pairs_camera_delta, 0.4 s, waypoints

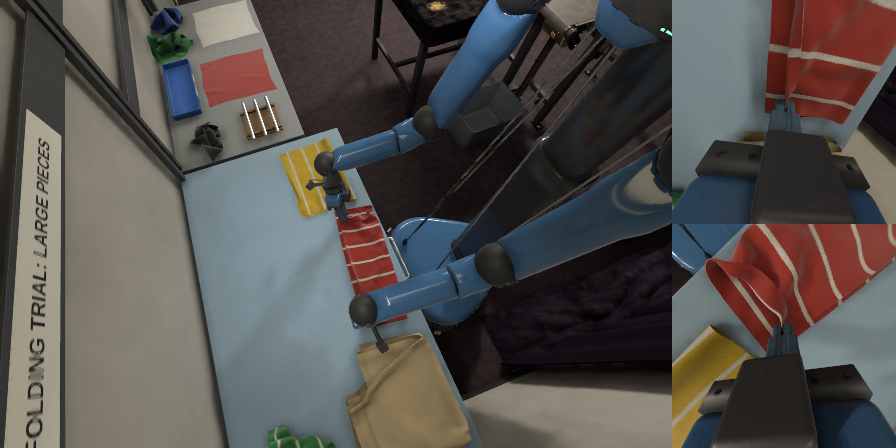R 23 -27 1107, 23 69 69, -20 73 -66, 3. L 107 289 963, 18 37 91, 96 -28 -7, 3. Base. Camera 1826, -4 -41 -91

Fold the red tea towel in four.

R: position x=-3 y=+2 z=+1 rotation rx=+0.8 ry=-1.4 rz=-0.6 grip=-1 | L: position x=-3 y=+1 z=+2 rotation rx=+0.0 ry=+0.1 rz=+0.2 grip=-3 | base forward=+0 left=+0 turn_left=+0.0
